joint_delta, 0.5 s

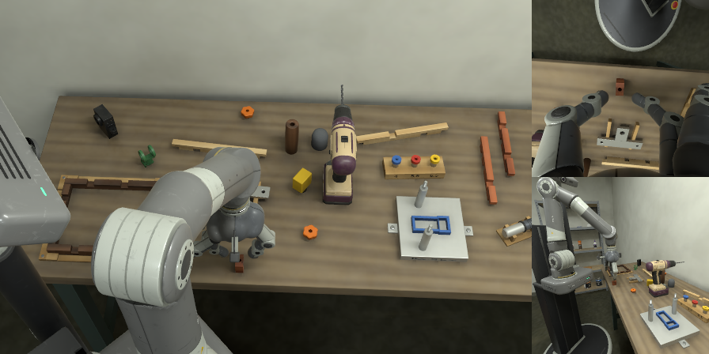R joints -6 -4 29 139 -11 53 -118, 320 185 76, 0 0 -100, -73 69 0, 39, tips 0 -32 176, 30 122 159, 0 30 178, -30 122 159. Torso joints 688. Base. Camera -69 -349 1282, 38 43 -82, 74 -67 -1

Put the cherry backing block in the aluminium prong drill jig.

R497556505521486415561461t500516499i500502498m500482499r500502498 B500500500
